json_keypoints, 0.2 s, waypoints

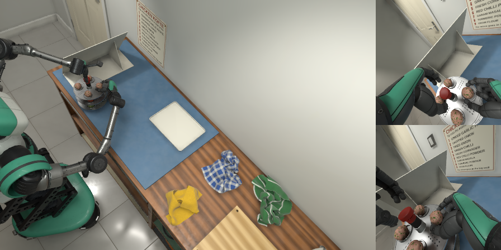R 583 120 157, -41 78 -48, 88 47 0, 23, tips 14 20 125, 15 72 126, 6 43 70, -10 40 62, -21 40 56. L 532 153 245, 2 3 -100, -37 -93 -4, 56, tips 15 -12 124, 24 -82 126, 6 -83 125, -10 -40 66, -21 -39 60. Base. Camera 226 -820 1354, 42 31 -85, 74 -65 13
{"right": {"points": [632.0, 27.4, 214.6, 563.8, 110.5, 157.2, 601.4, 130.4, 157.1], "thumb": [14.4, 19.9, 124.6], "index": [14.8, 71.9, 125.6], "middle": [6.1, 43.3, 69.7], "ring": [-9.9, 40.3, 62.0], "little": [-21.5, 40.0, 56.3]}, "left": {"points": [529.8, 148.9, 365.3, 518.0, 117.6, 244.0, 546.1, 188.0, 246.8], "thumb": [14.8, -11.6, 124.4], "index": [23.6, -82.4, 125.7], "middle": [6.2, -82.5, 125.0], "ring": [-9.7, -40.1, 65.8], "little": [-21.0, -38.8, 60.0]}, "base": [0.0, 0.0, 0.000]}

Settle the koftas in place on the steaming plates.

{"right": {"points": [632.2, 27.3, 214.3, 561.0, 109.0, 157.2, 604.1, 131.9, 157.1], "thumb": [14.4, 14.9, 124.6], "index": [14.8, 77.9, 125.6], "middle": [6.1, 43.3, 70.7], "ring": [-9.9, 40.3, 63.0], "little": [-20.9, 39.9, 56.8]}, "left": {"thumb": [15.0, -11.9, 124.3], "middle": [6.1, -82.8, 125.0], "ring": [-9.8, -40.3, 65.9], "little": [-20.7, -38.6, 60.0]}, "base": [0.1, -0.1, 0.000]}
